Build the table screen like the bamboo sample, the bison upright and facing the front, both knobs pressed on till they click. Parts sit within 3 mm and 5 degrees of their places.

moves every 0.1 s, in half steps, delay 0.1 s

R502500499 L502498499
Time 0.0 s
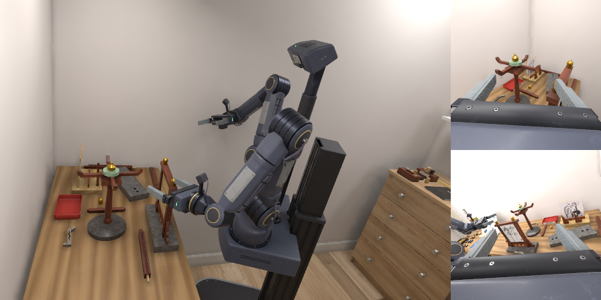C523 R504620602433507426432534565110e574559600 L475634470420507560561508579110e556560444

R500500500502500499500 L500498497499500498500
R499500498508502497500 L501496494495498494500
R495502496517504492500 L500492490489496489500
R492502493526506488500 L501488482483494481500
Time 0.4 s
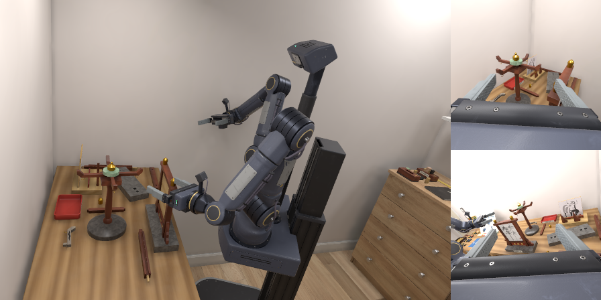C523 R503620601432513428434532568110e576559597 L475633469420513559560508580110e560559447

R489504496532506483500 L501488474477492473500
R488506497539508478500 L502490466473490468500
R488508497542508476500 L502494463472490466500
R490506497543508474500 L501500459470488465500
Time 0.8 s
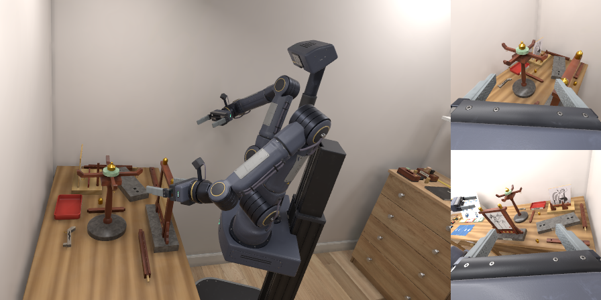C523 R501621601432537436441524577110e582558590 L475631464422536551557510581110e572557456

R492506499543508474500 L501508459470488465500
R491506502543508474500 L501514459470488465500
R491506502542506473500 L502520460470490465500
R493504500539506472500 L504522462470490465500
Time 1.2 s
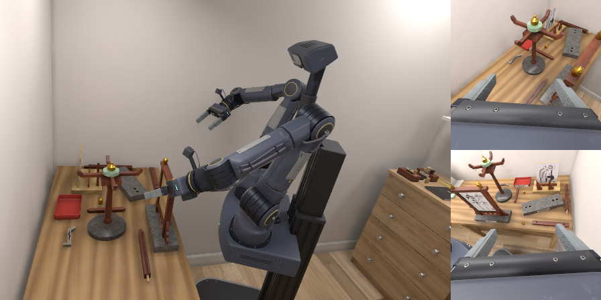C523 R499623601440569458448507585110e591558578 L475634454433567532554514583110e576557465

R493502500541504471500 L505526464469488463500
R494502502541504471500 L508530464470488465500
R494502502541504471500e484496479 L507534467472490463500e457492516
R496502501538504471500 L507538467472490463500
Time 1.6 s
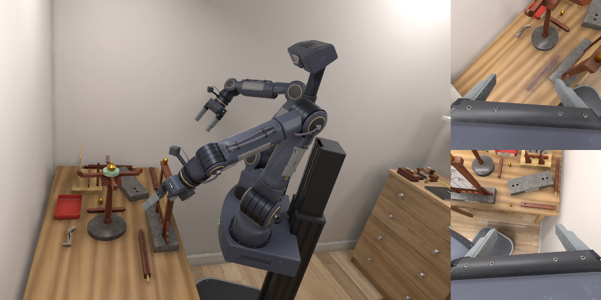C523 R497623601454586480451493587110e591558575 L476639448448584514552518584110e572556468

R493500500537502472500 L507538470473490465500
R494500499533500474500 L508534474475492471500
R497498500525500481500 L507526480480494477500
R498498501517500487500 L505516486486496485500
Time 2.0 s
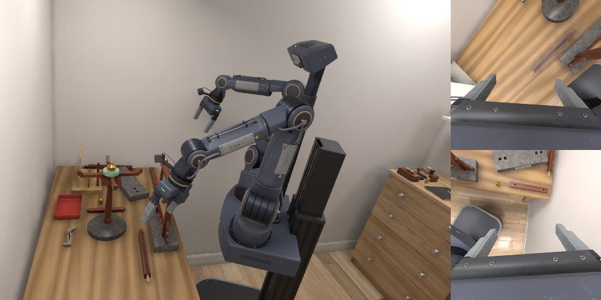C523 R496623601471596504450481584110e587556573 L477646442469595494551522583110e562555468

L504508495494498492500
L503502498498500497500
R503498500500500500500 L503500500
hold
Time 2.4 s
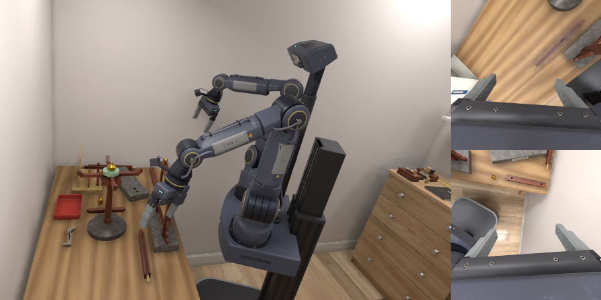C523 R495623601475596510449478583110e584556574 L477648440474596490551522583110e559555467

hold
R502500499
hold
R503500498 L504498502
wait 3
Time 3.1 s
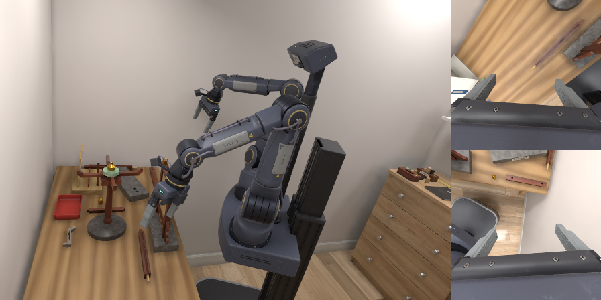C523 R496623601475596510449478583110e585556573 L478648441474596490551522583110e559555467

R503498500 L502498499
R503488500e498488501 L502488499e499490498
R503472500e498472501 L501472502e499472498
R501456502e498458501 L501456502e500458500
R501448502e497454500 L503446500e502454503
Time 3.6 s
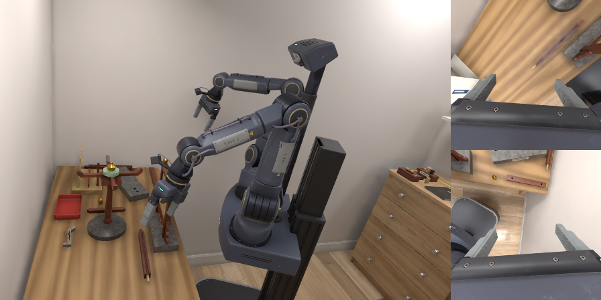C523 R496619601475596510449478583110e585551573 L478644441474596490551522583110e559550467

R502444499e499454498 L502442499e504454505
R502448499e500456500 L503448500e501456504
R503456500e498458501 L502458499e500458500
R503464500e497458502 L502464499e496458495
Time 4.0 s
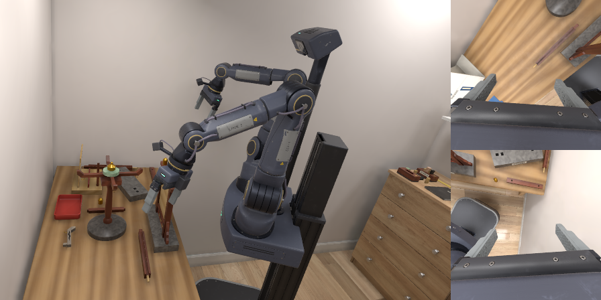C523 R496609601475596510449478583110e585542573 L478633441474596490551522583110e560541468

R503476500e497462502 L500476500e494464492
Re497482502 Le495482494
hold
hold
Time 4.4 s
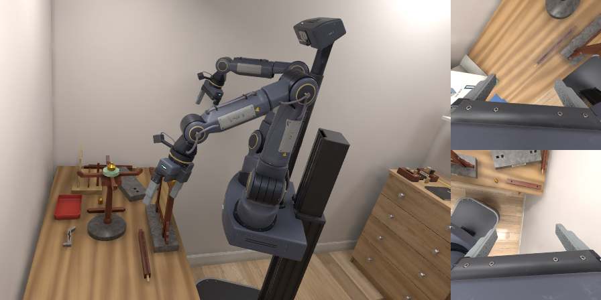C523 R496605601475596510449479583110e585537573 L478630441474596490551522583110e559536467

hold
L503498500
B504499501
B516497506
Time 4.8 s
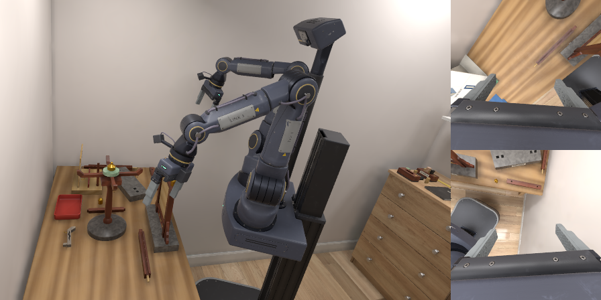C523 R496605601475596510449478583110e585538573 L478630441474596490551522583110e559536467

B532494511
B546491516
B553490518
B552490519
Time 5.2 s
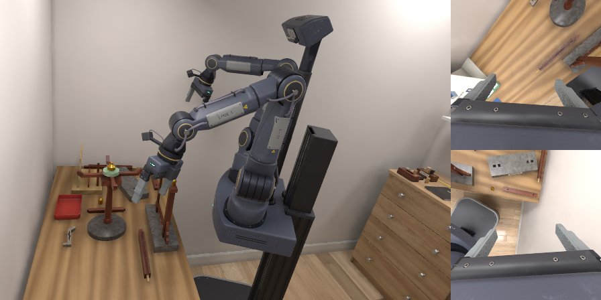C523 R476605603475596509445478581110e566538579 L464630442475596489548522585110e545536471

B545492516
B531494511
R506498498500500500500 B514497505
hold
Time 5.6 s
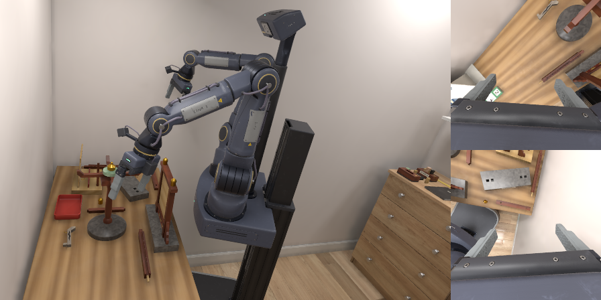C523 R459605603475596508443479579110e552538582 L453630442475596488545522587110e534536474

hold
hold
hold
hold
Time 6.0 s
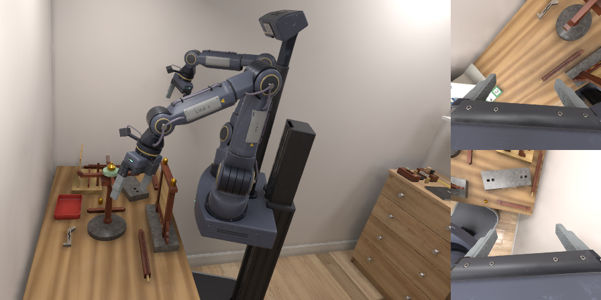C523 R460605603475596508443479579110e551538582 L454630442475596488545522587110e533536474

hold
hold
R494502495502496499494
R481508492503492500476
R462520484504484499500
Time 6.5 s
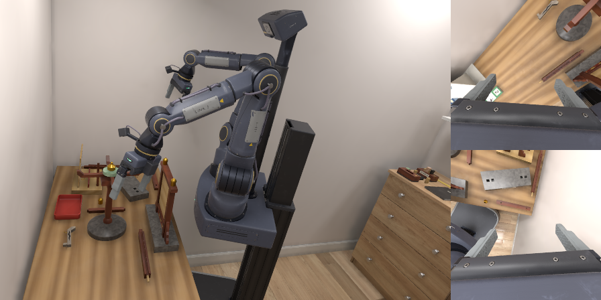C523 R460605603475596508442479578110e550537583 L454630442475596488545522587110e533536474

R449530476506478498460
R445532474506476498471e439518625
R449528476506478501500e434542664
R453526478504478502482e422558658
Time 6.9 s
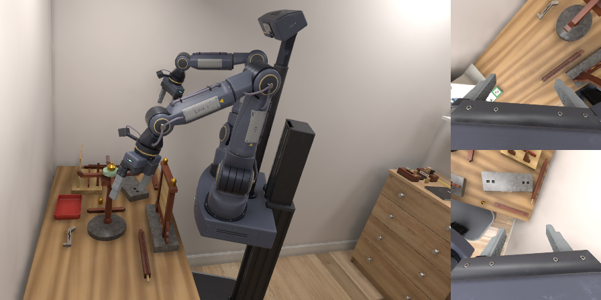C523 R450611598475597508431477569067e541539600 L454630442475596488545522587110e533536474

R445536474505474504500
R433550468505468504482
R424560463505464504500
R422566461507462502493e388566541
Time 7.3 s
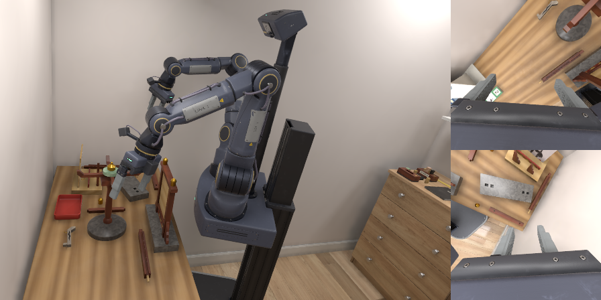C523 R436620592472596506418473551034e516554629 L454630442475596488545522587110e533536474

R428566465508464504500e400562524
R429568466508464504500e406562512
R430570468510464503500e410560501
R433570468511464501500e413560491
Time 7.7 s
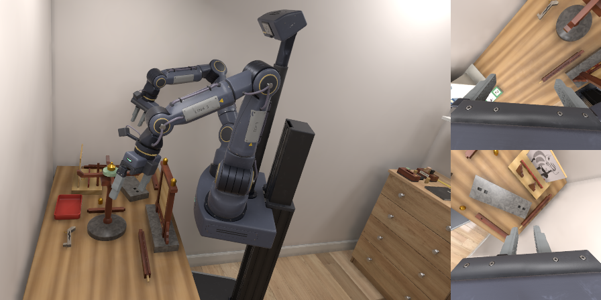C523 R422632585470595504410470530028e500564632 L454630442475596488545522587110e533537474

R434574470514464499500e413560481
R437574473518466497500e418560472
R439574476520468493500e418560459
R440576478523470490500e420562448
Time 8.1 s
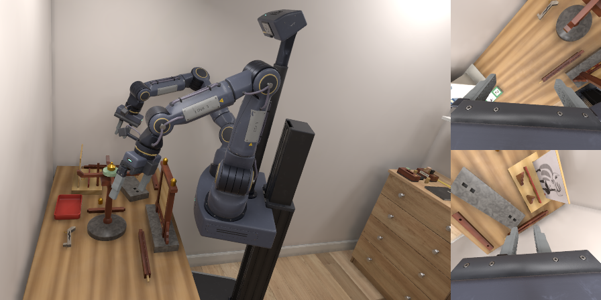C523 R408648578470595506405470503028e482577628 L454630442475596488545522587110e533536474

R444578480526472485500e420562435
R450576481528474481500e425562422
R455570484530476480500e434562417
R462560486527480479500e447560417
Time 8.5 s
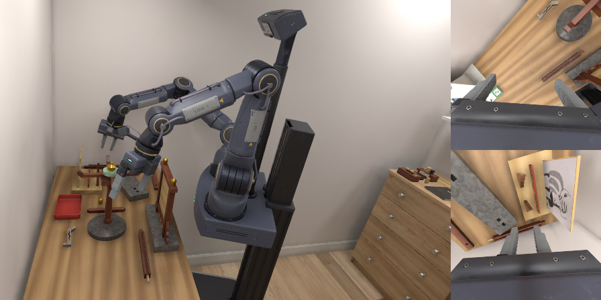C523 R396664574479596518404482479028e465590614 L454630442475596488545522587110e533536474

R474544492521486484500e460550432
R485528497514492489500
R493512500509496496500
hold
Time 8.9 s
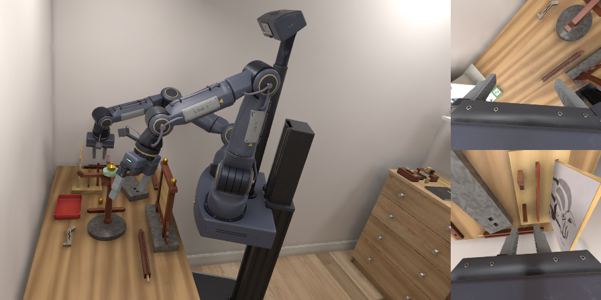C523 R389675571488594531406499467028e456601599 L454630442475596488545522587110e533537475

R503500500
hold
hold
hold
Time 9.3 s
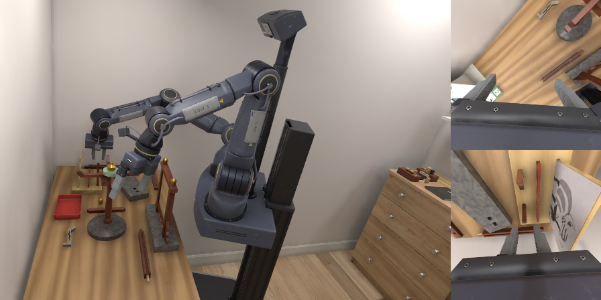C523 R389675571488594532406499466028e456601599 L454630442475596488545522587110e533537475

hold
R501498502
R500496503
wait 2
R503500500
R504506502
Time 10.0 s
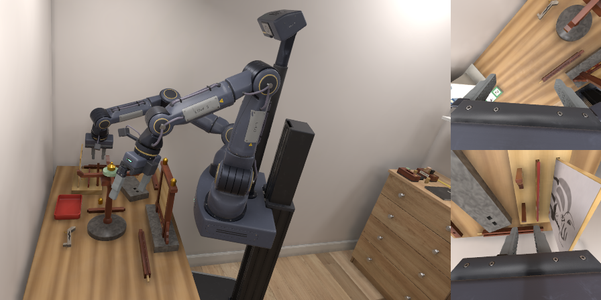C523 R389675572488594532406499466028e456601599 L454630442475596488545522587110e533537474

R504512505500502500500
R500524507
R499536508499502498500
R502544509499502498500
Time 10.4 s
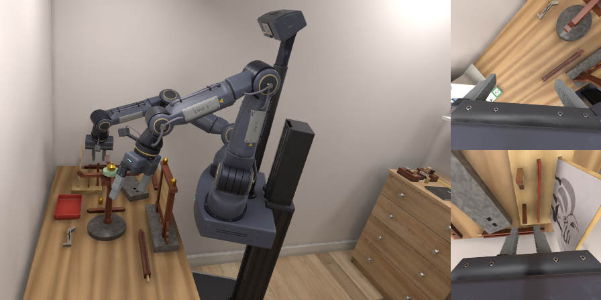C523 R389679573488594532406500467028e456603599 L454630442475596488545522587110e533537474

R502546509500502500500
R502540506
R502530503
R501518502
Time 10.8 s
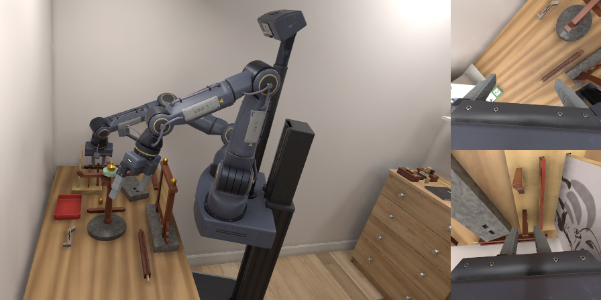C523 R389687574489594532405500468028e455607599 L454630442475596488545522587110e533537474

R500508503
R501502502
R503500500
R503498500500500500472
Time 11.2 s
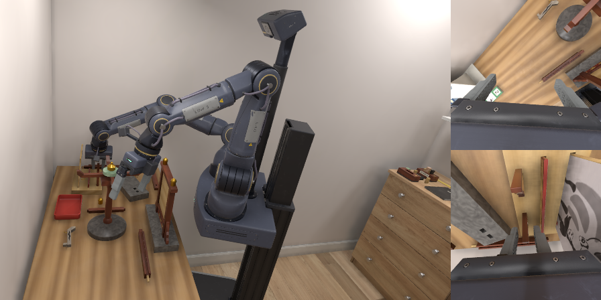C523 R389690574489594532405500468028e455608599 L454630442475596488545522587110e533537474

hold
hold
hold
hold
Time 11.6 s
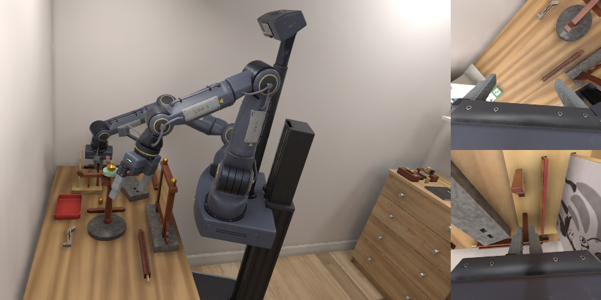C523 R389690574489594532405500468009e455608599 L454630442475596488545522587110e533537474

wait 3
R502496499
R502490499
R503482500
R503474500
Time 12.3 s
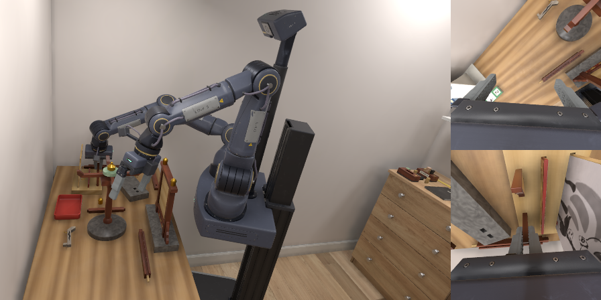C523 R389689574489594532405500468009e455608599 L454630442475596488545522587110e533537474

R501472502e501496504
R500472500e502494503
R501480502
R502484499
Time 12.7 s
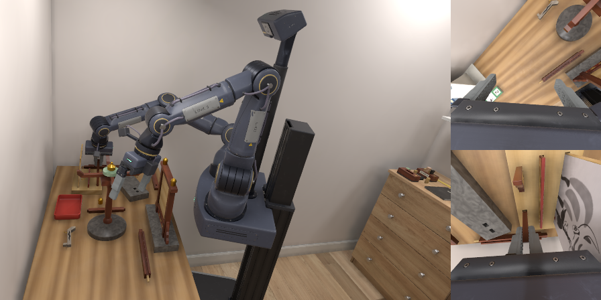C523 R388683574489594532405500468009e456605600 L454630442475596488545522587110e533537474

R503492500
hold
hold
hold
Re499488488
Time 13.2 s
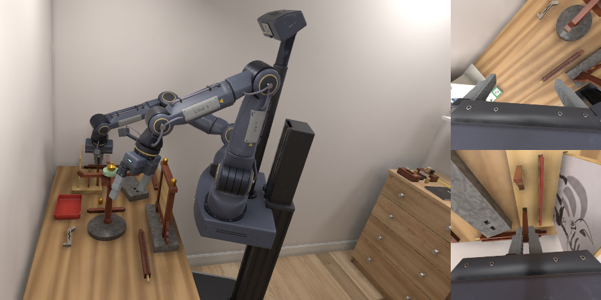C523 R389682574489594532405500468009e456604600 L454630442475596488545522587110e533537475

Re501468474
R502498499e502460466
Re503462465
Re504464462
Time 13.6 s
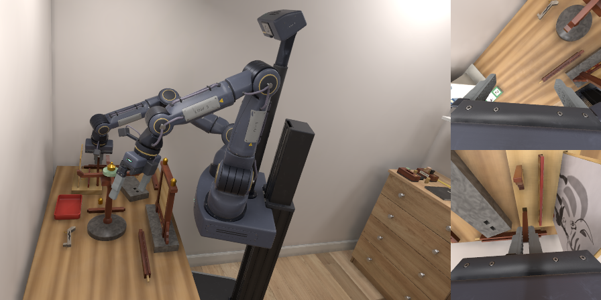C523 R389682574489594532405500468009e456599596 L454630442475596488545522587110e533536474

Re504468459
Re506470458
Re504476456
Re504478456
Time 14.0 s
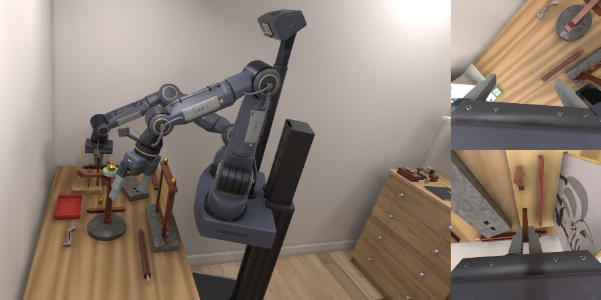C523 R389682574489594532405500468009e457592588 L454630442475596488545522587110e533537474

Re504482456
Re504486459
hold
hold
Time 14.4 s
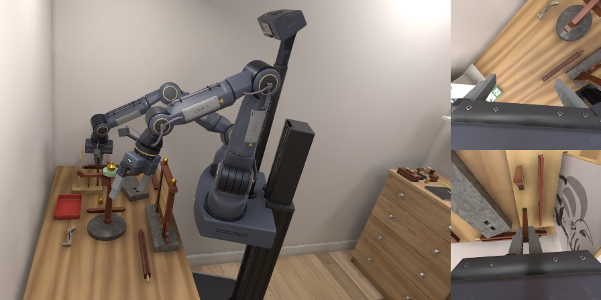C523 R389682574489594532405500468009e459587578 L454630442475596488545522587110e533536474

hold
R508490507500496500500
R514480515498492501500
R525462526497484502500
